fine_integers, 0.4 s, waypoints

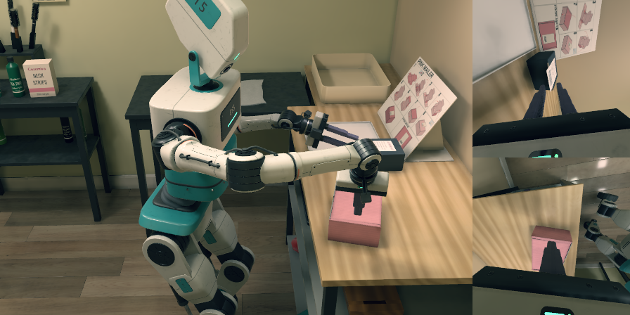R 554 -142 161, -1 38 -93, -100 -2 0, 0. L 502 363 92, 97 0 -25, 25 7 97, 30. Base. Camera 563 -1318 1031, -25 82 -52, 96 28 -3
55404,-14169,16065,-20333,19852,3960,0,50170,36312,9168,13318,14326,10333,3000,0,0,0

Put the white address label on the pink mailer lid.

55441,-14135,16026,-20335,19857,3967,0,54100,37525,7553,13306,14330,10318,3000,-2,-9,-6
